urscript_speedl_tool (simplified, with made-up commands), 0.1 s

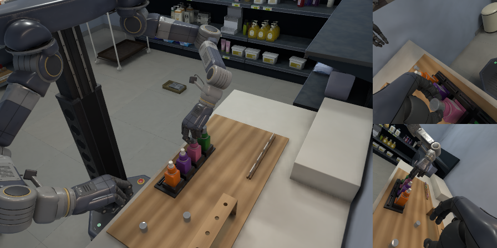R -204 572 409, 27 94 20, 75 -34 57, 36, tips 15 22 124, 24 72 125, 6 72 125, -10 40 66, -22 40 59. L -7 660 743, 2 100 3, 76 -3 65, 15, tips 14 -32 124, 24 -61 125, 6 -63 125, -10 -43 56, -22 -42 51. Base. Camera 803, -3 63 78, 100 5 0

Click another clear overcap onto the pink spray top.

right: speedl(in_tool([0.000, 0.000, 0.000, 0.00, 0.00, 0.00]), a=5)
right: rq_move(161)
right: set_thumb([0.000, 0.000, 0.000])
right: set_index([0.000, 0.000, 0.000])
right: set_middle([0.000, 0.000, 0.000])
right: set_ring([0.000, 0.000, 0.000])
right: set_little([0.000, 0.000, 0.000])
left: speedl(in_tool([-0.003, -0.001, 0.020, 0.00, 0.00, 0.00]), a=5)
left: rq_move(255)
left: set_thumb([-0.008, 0.016, 0.010])
left: set_index([0.002, -0.013, 0.012])
left: set_middle([0.000, 0.000, 0.000])
left: set_ring([0.000, 0.000, 0.000])
left: set_little([0.000, 0.000, 0.000])
set_base([0.000, 0.000, 0.00])
